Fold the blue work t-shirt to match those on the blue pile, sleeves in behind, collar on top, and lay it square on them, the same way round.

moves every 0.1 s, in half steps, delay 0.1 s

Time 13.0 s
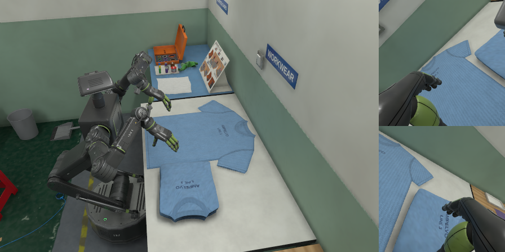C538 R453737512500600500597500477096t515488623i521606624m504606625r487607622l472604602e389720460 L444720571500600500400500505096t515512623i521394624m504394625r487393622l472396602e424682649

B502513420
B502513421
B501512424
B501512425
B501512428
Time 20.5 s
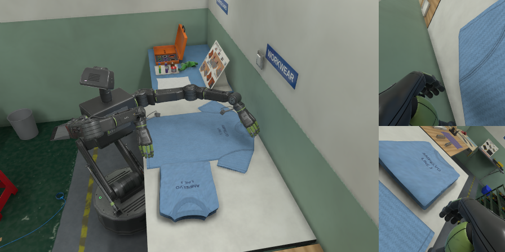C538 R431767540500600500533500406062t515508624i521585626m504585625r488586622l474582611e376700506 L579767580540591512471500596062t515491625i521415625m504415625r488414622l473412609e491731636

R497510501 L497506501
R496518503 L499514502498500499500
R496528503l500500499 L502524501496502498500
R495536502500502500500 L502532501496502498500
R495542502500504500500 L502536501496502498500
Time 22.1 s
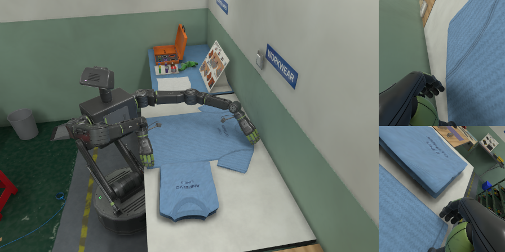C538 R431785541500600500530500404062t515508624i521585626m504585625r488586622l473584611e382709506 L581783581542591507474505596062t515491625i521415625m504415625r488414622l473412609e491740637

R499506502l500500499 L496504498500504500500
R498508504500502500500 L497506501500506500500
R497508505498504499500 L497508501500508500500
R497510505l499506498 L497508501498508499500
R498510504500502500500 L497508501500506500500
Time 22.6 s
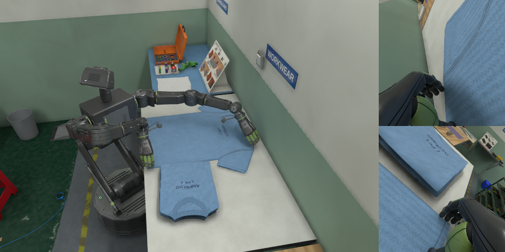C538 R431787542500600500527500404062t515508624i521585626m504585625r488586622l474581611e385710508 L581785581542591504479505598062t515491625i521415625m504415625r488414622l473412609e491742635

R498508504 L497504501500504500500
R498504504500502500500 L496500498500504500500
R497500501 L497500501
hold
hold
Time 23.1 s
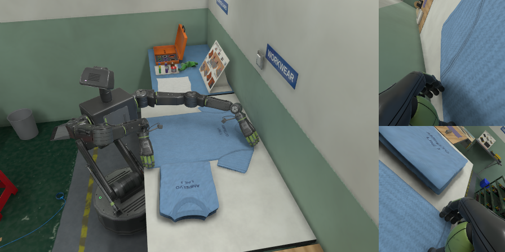C538 R431788542500600500526500403062t515508624i521585626m504585625r488586622l474584611e385711508 L582787581542591502483505598062t515492625i521415625m504415625r488414622l473412609e491742633

R497504501 L497500501
R497506501 L497502501
L497504501
hold
Li500499500
hold
Rt500505500i500495500m500495500r500495500l499502499 Lt501496500i501505500m500505500r500505500l500505500
Rl499502499 L499502502
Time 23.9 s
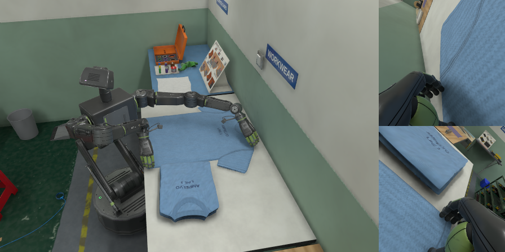C538 R431789542500600500526500403062t515508624i521585626m504586625r488586622l474584611e386711508 L581787581542591503482505598062t514492625i521415625m504415625r488414622l473412609e491742633

R498504499m500495500r500495500l499502499 Lm500505500r500505500l500504500
R498504499t500505500i500495500m500495500r500495500l499503498 L497500501t500495500i500505500m500505500r500505500l500504500
Rt500505500i500495500m500495500r500495500l499504498 Li500505500m500505500r500505500l500504500
Rt500505500i500495500m500495500r500495500l499504498 Lt501495500i500505500m500505500r500505500l500504500
Rt501500500i500495500m500495500r500495500l499508498 Lt501495500i500505500m500505500r500505500l500504500
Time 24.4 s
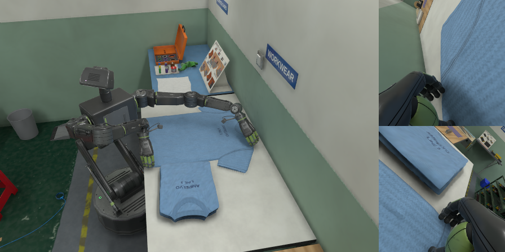C538 R431789542500600500526500403052t515511624i521578626m504578625r488577622l474582611e385711508 L581787581542591502482506598051t514488624i521420625m504423625r488423622l473421609e491742633

Ri500495500m500495500r500495500 Li500505500m500505500r500505500l500504500
Ri500494500m500496500r500495500 Lt500495500i500505500m500505500r500505500l500504500
Ri500494500m500496500r500495500 Lt500495500i500505500m500505500r500505500l500504500
Rt500501500i500494499m500496500r500495500 Lt500495500i500505500m500505500r500505500l500504500
Ri500494499m500496500r500495500 Lt501495500i500506500m500505500r500505500l500504500
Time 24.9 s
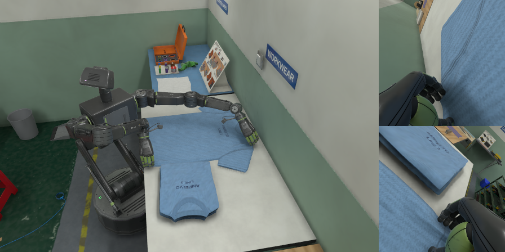C538 R431789542500600500526500403047t515510624i521572626m504572625r488570622l473590609e385711508 L581787581542591502483506598041t514483625i521425626m504430625r488430622l473426609e491742633

Ri500495500m500496500r500495500 Lt501494500i500506500m500505500r500505500l500504500
Rm500496500r500495500 Lt500494500i501506500m500505500r500505500l500505500
Ri500496500m500496500r500495500 Lt500494500i501507500m500505500r500505500l500505500
Ri500495500m500496500r500495500 Lt500494500i500507500m500505500r500505500l500505500
Ri500495500m500496500r500495500 Lt500493500i500507500m500505500r500505500l500505500
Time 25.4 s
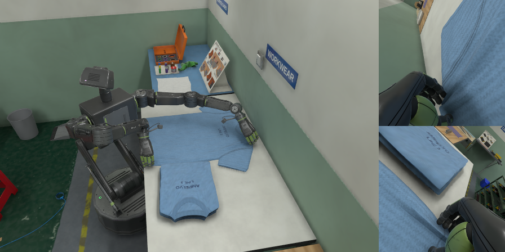C538 R431789542500600500526500403039t515510624i521565625m504565625r488562622l473590609e385711508 L581786581542591502483506598025t515476625i521432626m504439626r488438622l473434609e491742633

Ri500495500m500496500r500494500 Lt500493500i500508500m500506500r500505500l500505500
Ri500494500m500496501r500494500 Lt500494499i500508499m500506499r500505500l500505500
Ri500494500m500496501r500494500 L498504504t500493500i500509499m500506500r500505500l500505500
Ri500494500m500495500r500494500 Lt500494500i500508499m500505500r500505500l500505500
Ri500494500m500495500r500494500 Lt500495500i500507499m500505500r500506500l500505500
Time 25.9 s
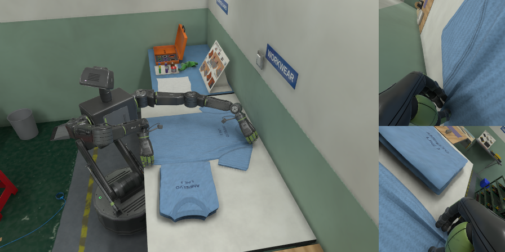C538 R431789542500600500526500403032t515510624i521557626m504558625r488553622l472590609e385711508 L581786580542591502483506598007t515467625i521442626m504448626r488446622l473442609e491742633

Ri500493499m500495500r500495499 Lt500493499i500507499m500505499r500506500l500506500
Ri500493499m500495500 Lt500492499i500507499l500506500
Ri500494498m500495500 Lt501496499i500505499m500502499l500505500
Ri500496499m500495500 Lt502482494i500510496m500506497
Rm500496500 Lt504468486i499517492m501510495
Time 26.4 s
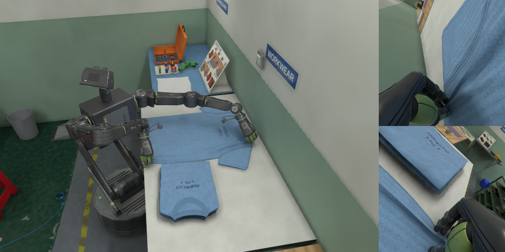C538 R431789542500600500526500403023t515510624i521548625m504550625r488547621l472590609e386711508 L581786580542591502483506598002t515466626i521447626m504450626r488453622l472450610e491742633

Rt501520498i499494498m500498499 Lt506458478i498522489m501513493
Rt502535493i498487494m500495497l500499500
Rt504545487i497481490m501491495
Rt504534488m501491496l500498501 Lt505460479
Rt503532487l500498501
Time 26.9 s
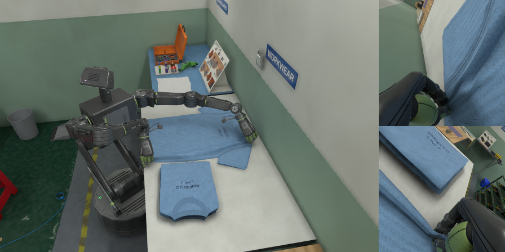C538 R431789542500600500526500403001t515527623i521543623m504544623r488547621l472589609e386711508 L581786581542591502483506598000t515464625i522447626m507450627r488453622l472451610e491742633

Rt503533486
Rt503534486l501500500
Rl500501500
R498500499
Rt504534486 L497502501
R498500499
hold
R498498499 L497500501
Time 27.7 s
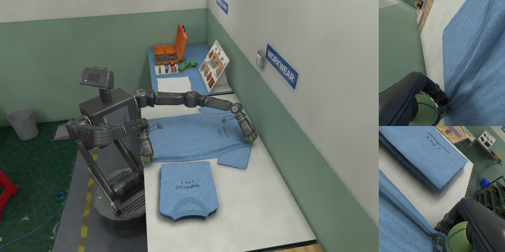C538 R431789542500600500526500403000t516529623i521545624m503544624r488547621l472588610e386711508 L581786581542591502482506598000t516464625i522447626m507450627r488453622l472451610e491742633

hold
Rt503534485 L497498501
R496498500 L497496501
R496496500 L497494501
R498494499 L497490501
R498492499 L496488503
R497490501 L497486501
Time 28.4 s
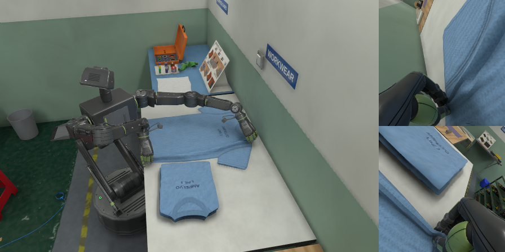C538 R431788542500600500526500403000t516529623i521545624m503544624r488547621l472588610e385711508 L582785581542591503482505598000t516464625i522447626m507450627r488453622l472451610e491742633

hold
hold
hold
hold
R497490505 L494492504
R495482511 L495488506
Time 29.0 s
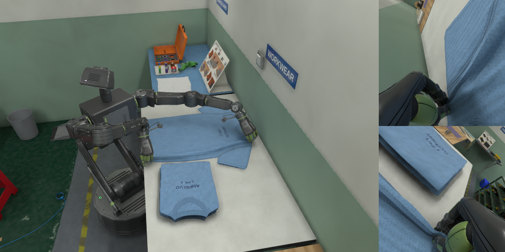C538 R431786543500600500526500403000t516529623i521545624m503544624r488547621l472588610e385710508 L582784581542591503483505598000t516464625i522447626m507450627r488453622l472451610e491741634

R495474515 L494484508
R494470517 L494482508
R493466519 L493480510
R491462522 L492480512
R493460523 L492478512
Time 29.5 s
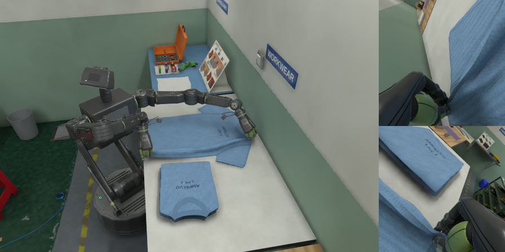C538 R430779547500600500526500403000t516529623i521545624m503544624r488547621l472588610e385707510 L581780583542591503482505598000t516464625i522447626m507450627r488453622l472451610e491740637

R492458525e503490512 L493476514e498486517
R492458525 L492476512
R492458525 L492476512
R492460525 L492476512
R493462523e497466525 L494478513
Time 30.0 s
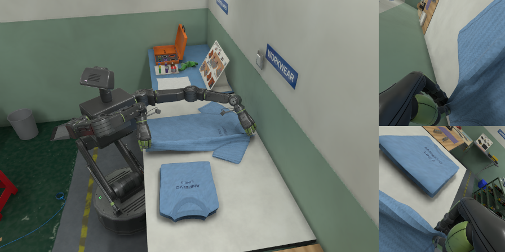C538 R428767554500600499526500403000t516529623i521545624m503544624r488547621l472588610e385701515 L580774587542591503482505598000t516464625i522447626m507450627r488453622l472451610e491736642

R494464522e490454531 L493480510
R493468519e487454531 L494482508
R493474514e491470522 L494484508
R495480511 L496486505
R497488505 L496492503
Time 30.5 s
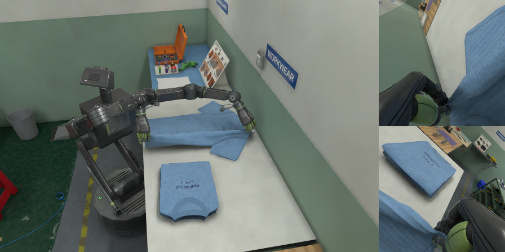C538 R428760559500600499526499403000t516529623i521545624m503544624r488547621l472588610e383692521 L579771589542591503483505598000t516464625i522447626m507450627r488453622l472451610e490735645

R497494501
hold
hold
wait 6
R497496501 L496492500
R497488501e501490503 L496486500e500490500
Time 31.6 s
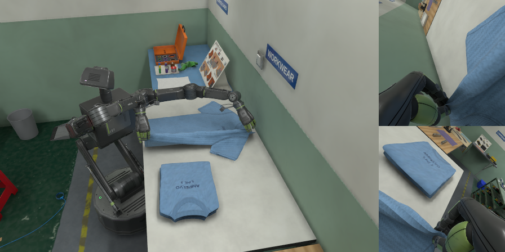C538 R428759559500600500526500403000t516529623i521545624m503544624r488547621l472588610e382692521 L579770589542591503483505598000t516464625i522447626m507450627r488453622l472451610e490735645

R496476500e501478503 L497476501e500478500
R496466498e502468501 L498466499e501470498
R498460499e502462501 L496458498e501462498
R498452499e501458503 L496450500e501458498
R497450501e499456502 L497446501e501458498
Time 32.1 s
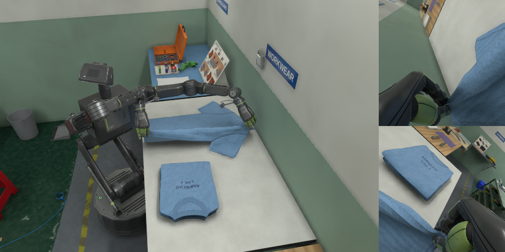C538 R428751559500600500526500403000t516529623i521545624m503544624r488547621l472588610e382685521 L579762589542591503483505598000t516464625i522447626m507450627r488453622l472451610e490728645

R496452500e499458502 L497450501e501458498
R496456500e501460503 L496454500e501460498
R497460501e504462502 L496458500e501464498
R497460501e504462502 L497458501e501462498
R496458500e502460501 L498456499e501460498
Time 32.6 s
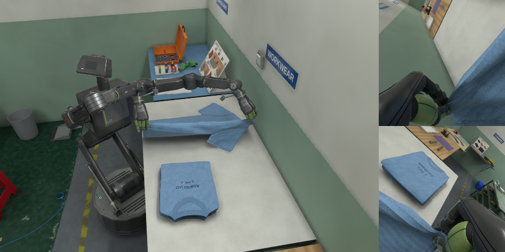C538 R428739559500600500526500403000t516529623i521545624m503544624r488547621l472588610e382674521 L579750589542591503483505598000t516464625i522447626m507450627r488453622l472451610e490717645

R496456500e501458503 L496454498e501460498
R497458501e502458501 L496456500e501460498
R498458499e504460502 L497456501e501460498
R496456498e502458501 L497454501e501458498
R496456500e502458501 L496454500e501458498
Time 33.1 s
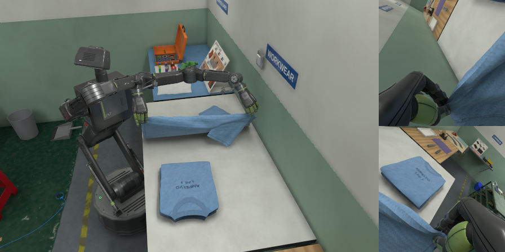C538 R428726559500600500526500403000t516529623i521545624m503544624r488547621l472588610e382660521 L579737589542591503483505598000t516464625i522447626m507450627r488453622l472451610e490703645

R496456500e501458503 L496454500e501458498
R497456501e503460504 L496456500e501460498
R497456501e502460501 L496454500e501460498
R497456501e502460501 L497454501e502460496
R496458500e502462501 L497456501e502462496
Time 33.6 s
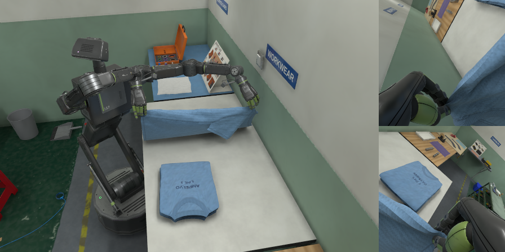C538 R428716559500600500526500403000t516530623i521545624m503544624r488547621l472588610e382650521 L579727589542591503483505598000t516464625i522447626m507450627r488453622l472451610e490693645

R496460500e502462501 L496458500e501462498
R496460500e502462501 L496458500e501462498
R496464500e504462502 L496460500e501464498
R496472500e508466502 L496470500e501466498
R497482501e506478501 L496480500e501478498
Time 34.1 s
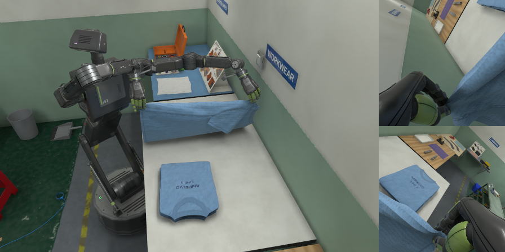C538 R427705559500600500526500403000t516530623i521545624m503544624r488547621l472588610e382638521 L579716589542591503483505598000t516464625i522447626m507450627r488453622l472451610e490681645

hold
hold
hold
R496494500
hold
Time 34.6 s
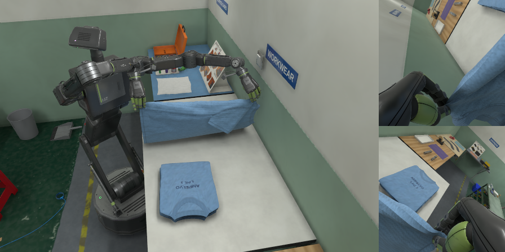C538 R428705559500600500526500403000t516530623i521545624m503544624r488547621l472588610e383637521 L579716589542591503482505598000t516464625i522447626m507450627r488453622l472451610e490680645

L496496500
hold
hold
hold
hold
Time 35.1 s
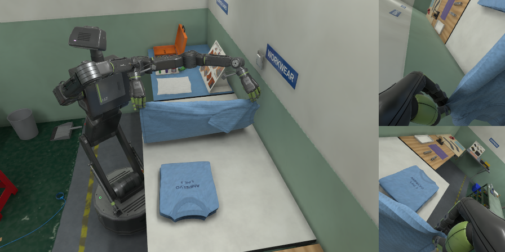C538 R428705559500600500526500403000t516530623i521545624m503544624r488547621l472588610e382637521 L579716589542591503483505598000t516464625i522447626m507450627r488453622l472451610e490680645

hold
hold
hold
hold
R496496500 L496494500
R494490504e497490507 L493488505499500497500
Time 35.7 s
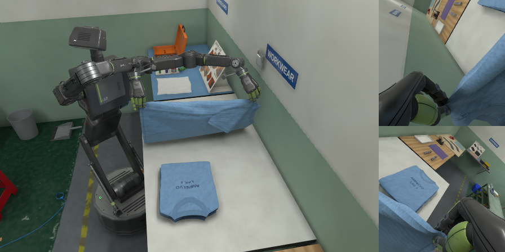C538 R428705559500600500526500403000t516530623i521545624m503544624r488547621l472588610e382637521 L579716589542591503483505598000t516464625i522447626m507450627r488453622l472451610e490680645

R490482506e489480513 L490482511
R489476508498498499500e488474516 L489476517498498499500
R491472509e486472520 L489472519
R491468509496498498500e481466526 L488468521496498498500
R491466509496498498500e476464531 L487468523495498497500
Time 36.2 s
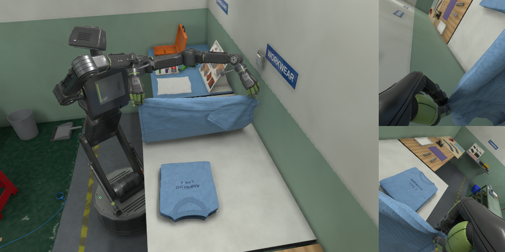C538 R426698561501600498527498404000t516530623i521545624m503544624r488547621l472588610e378629526 L577710594543590501481507598000t516464625i522447626m507450627r488453622l472451610e489678652

R490462511496496498500e480472523 L487464527494496499500
R488460510496496498500e485480517 L486462529496496500500
R490456506494496499500e478474523 L485460531496496500500
R490456506494494499500e471468528 L482456532495494497500
R490454506495494497500e472472522 L482454538495494497500
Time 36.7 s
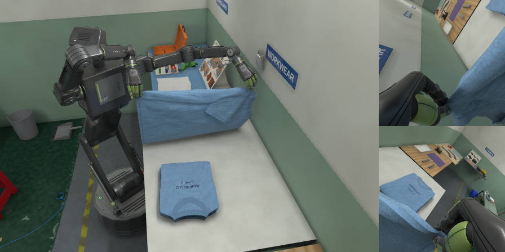C538 R425689563502600493530493405000t516530623i521545624m503544624r488547621l472588610e373623531 L575702601544590499478512597000t516464625i522447626m507449627r488453622l472451610e487677659

R488452506495494497500e477480515 L480454541494494499500
R490452502493492497500e474480516 L480454541492492498500
R493452501493490497500e473480514 L480454541492490498500
R494452499493490497500e480486508 L478454545492490498500
R495454497493490497500e493498497 L476456549493490497500
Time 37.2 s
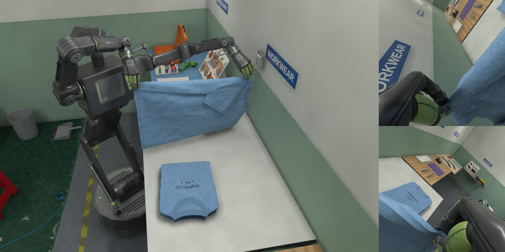C538 R423675564506599487538486409000t516530623i521546624m503544624r488547621l472588610e363615535 L570689613546589496470520593000t515464625i522447626m507449627r488453622l472451610e481677672

R495458496493490497500e503508486 L476458550493490497500
R495460496491490496500e508512484 L476460550493490497500
R498464495491488496500e503506488 L476464550491488496500
R501466494491486496500e504506487 L474466554491488496500
R502468492492486494500e508510484 L472468558491486496500
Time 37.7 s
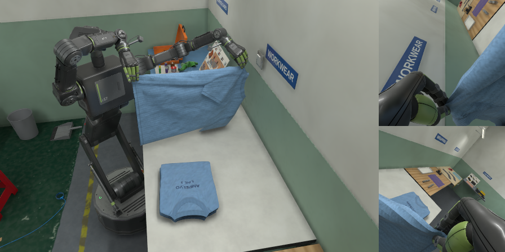C538 R424665563511597480547478415000t516530623i521546624m503544624r488547621l472588610e363617530 L564679628550587494462528588000t515463625i522447626m507449627r488453622l472451610e474680682

R504472491492486494500e504508487 L472470558490486497500
R509474486492486494500e495502491 L472472558491486496500
R512474484490484493500e482494496 L470474557491484496500m498514492
R519476480490482493500e472490498 L469474558492482494500
R524476478492482494500e479496492 L469474558492482494500
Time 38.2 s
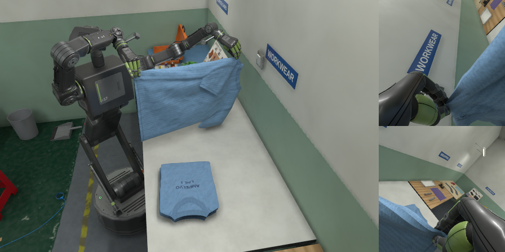C538 R428659559519595475556469423000t516530623i521546624m503544624r488547621l472588610e361618527 L558673642553584494452536580000t514463625i522447626m506449627r488453622l472451610e468684690

R527476476492482494500e491504482 L469476558492480494500
R533478474493480492500e498510477 L471478555492480494500
R540482473493480492500e501514476 L471478555492480494500
R545482471493480492500e505516476 L471480555494480495500
R548482474493480492500e507518477 L472482553495480493500
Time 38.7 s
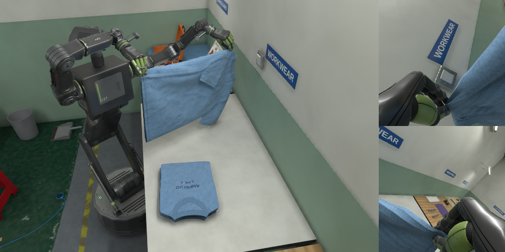C538 R439653552530591473568459439000t517530623i521546624m503544624r488547621l472588610e358620520 L550667660559580499439546565000t513463625i522447626m505449627r488453622l472451610e458692697

R549484477494478490500e510518478 L473484551493480492500
R554488480495478491500e514520480 L473486551495480493500
R555488482495480491500 L472486549495480493500
R556492485495480491500 L474490545495480493500
R555492487495482491500 L477490542496482494500
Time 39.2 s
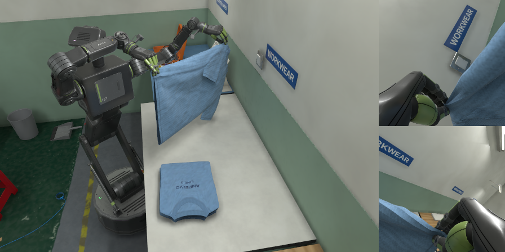C538 R455650547542587475575451455000t517530623i521546624m503544624r488547621l472588610e362626515 L543664674564576506432554549000t513463625i522448626m505449627r488453622l472451610e451697702

R556492490497482492500 L478492541496482494500
R553494492496484494500 L477494538496482494500e485520504
R550496493496484494500 L479494534496484494500e485518504
R548496497499484493500 L481494531498486495500
R543498499499486493500 L483496530498488495500
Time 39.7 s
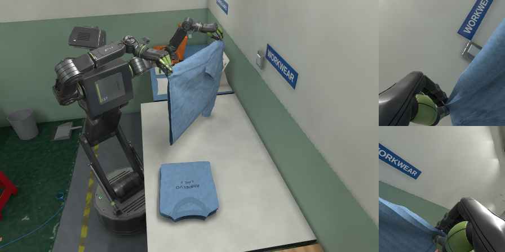C538 R470649545549584479578446468000t517530623i521546624m503544624r488547621l472588610e367630513 L538663684567573513428559537000t513463625i522448626m505449627r488453622l472451610e447701703

R538498500498488495500 L483496525498488495500
R533498501500490496500 L485496522499490497500
R529498501500492496500 L488496516499492497500
R515498501 L491496509
hold
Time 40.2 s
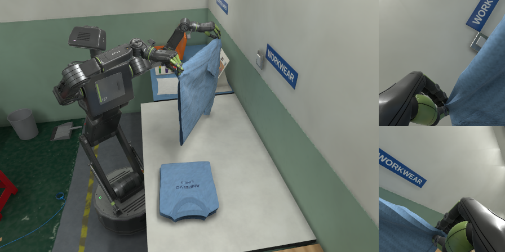C538 R480649546554582483579443476000t517530623i521547624m503544624r488547621l472588610e373635513 L535663690568571518427562530000t512463625i522448626m505449627r488453622l472451610e443703704

hold
L498498499
L498498499
hold
R496496498 L498498499
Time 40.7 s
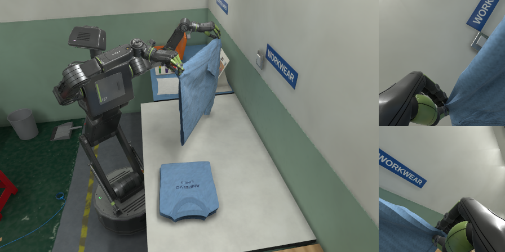C538 R480649546555582483578443476000t517530623i521547624m503544624r488547621l472588610e373635513 L535663690568571518427562530000t512463625i522448626m505449627r488453622l472451610e442703705

hold
R495496497
hold
hold
hold
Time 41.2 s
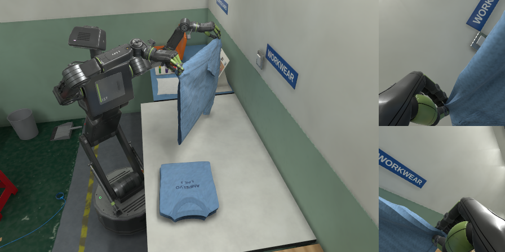C538 R480648546555582483578443476000t517530623i521547624m503544624r488547621l472588610e373635512 L535663690568571518427562530000t512463625i522448626m505449627r488453622l472451610e442703705

hold
hold
hold
hold
hold
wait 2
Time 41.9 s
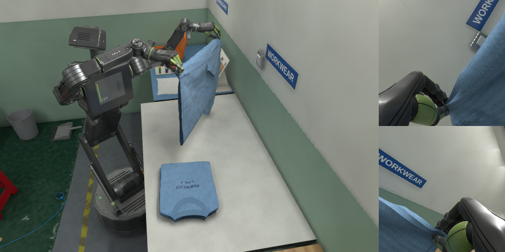C538 R480648546555582483578443476000t517530623i521547624m503544624r488547621l472588610e373635512 L536663690568571518427562530000t512463625i522448626m505449627r488453622l472451610e442703705

hold
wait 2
L499498497
R496498498
R495498496 L498496495 B500500501
R495498493500502500500 L500496491 B500500503
